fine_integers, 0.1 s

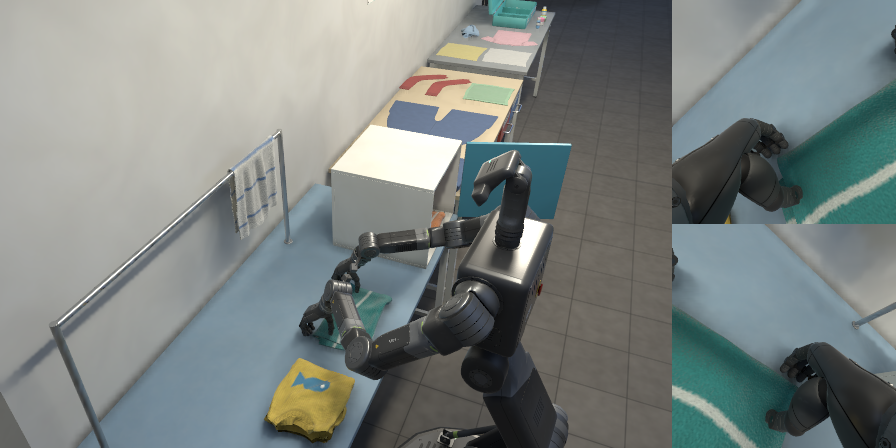R 548 -204 29, -15 -1 -99, 99 8 -15, 55, tips 15 12 124, 21 82 125, 4 82 125, -13 83 122, -28 85 109. L 530 22 28, -16 -1 -99, -98 -9 16, 55, tips 15 -12 125, 22 -82 125, 3 -82 126, -13 -83 121, -28 -84 110. Base. Camera -201 1190 1439, 40 -71 -58, -87 -49 -2
54797,-20399,2892,-20557,-22258,1678,5547,1478,1173,12421,2099,8217,12516,385,8223,12511,-1290,8257,12180,-2761,8508,10910,52966,2227,2841,22282,-20425,-1629,5532,1484,-1178,12453,2151,-8197,12547,350,-8223,12567,-1294,-8260,12140,-2784,-8439,10963,0,0,0

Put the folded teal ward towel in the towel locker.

54694,-20419,2590,-20559,-22255,1684,5588,1489,1148,12420,2094,8209,12517,388,8240,12512,-1285,8224,12182,-2758,8420,10911,52920,2193,2662,22282,-20425,-1627,5524,1490,-1143,12452,2146,-8154,12547,353,-8242,12570,-1290,-8252,12142,-2768,-8416,10966,11,2,1
